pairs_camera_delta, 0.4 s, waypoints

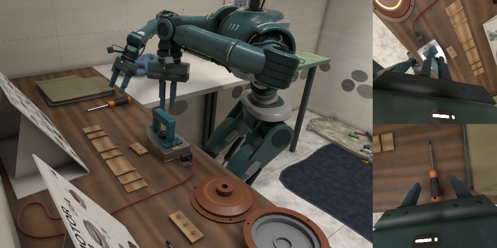R -292 -154 1261, -41 90 13, -64 -38 66, 74. L -56 -60 879, -7 93 36, -98 -13 15, 17. Base. Camera 558, 4 -88 -48

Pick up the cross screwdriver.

R: position x=+0 y=+0 z=+0 | L: position x=-22 y=-2 z=+2 rotation rx=-9.2 ry=+19.2 rz=+14.8 | base forward=+0 left=+0 turn_left=+0.0
